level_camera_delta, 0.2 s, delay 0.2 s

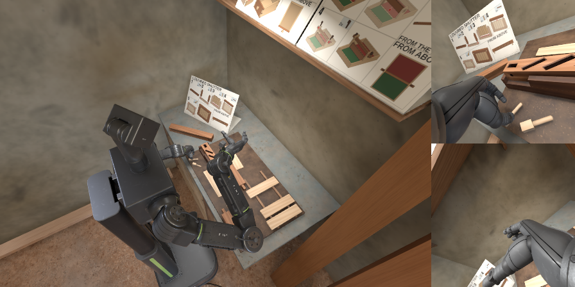R 39 768 668, -15 7 99, 96 26 13, 81, tips 13 -10 103, 18 89 104, 3 90 105, -11 90 102, -24 88 86. L -214 1204 865, 19 98 -3, -21 1 -98, 13, tips 13 -22 104, 13 -57 106, 5 -36 62, -8 -34 55, -18 -33 49. Base. Camera 1278, -4 78 62, 100 5 0

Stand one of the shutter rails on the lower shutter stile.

R500500500500500500500 L525485493501539496499t500500500i500500500m500501500r500500500l501501501 B500500500
